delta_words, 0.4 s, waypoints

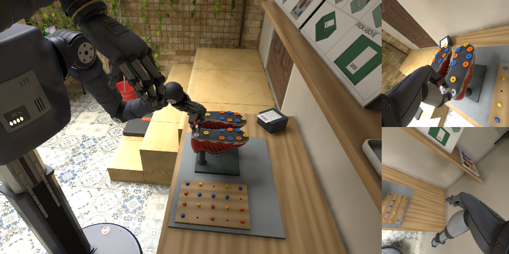R -105 230 415, 0 100 0, 89 0 -45, 96, tips 15 -12 123, 21 106 124, 4 106 125, -13 107 122, -28 104 102. L 25 603 776, 0 100 0, -72 0 -70, 4, tips 15 -32 124, 16 -58 126, 7 -44 65, -10 -42 58, -22 -41 52. Base. Camera 843, 0 61 79, 100 0 0

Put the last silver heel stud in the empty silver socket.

L right 1 down 19 away 1 close 4t502490498i502510497m500500500r500499500l500500500 B500500500
